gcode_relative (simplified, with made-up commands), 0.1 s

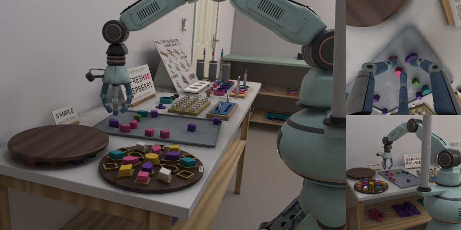R 571 233 71, -1 0 -100, 52 -85 -1, 32, tips 0 -24 146, 21 12 147, -21 12 146. Base. Camera -58 1112 365, 41 -87 -27, -89 -44 5

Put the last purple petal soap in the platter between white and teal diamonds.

G91 G1 X5.7 Y-3.4 Z-6.1 A-0.2 B-0.1 C-2.6 S32.6
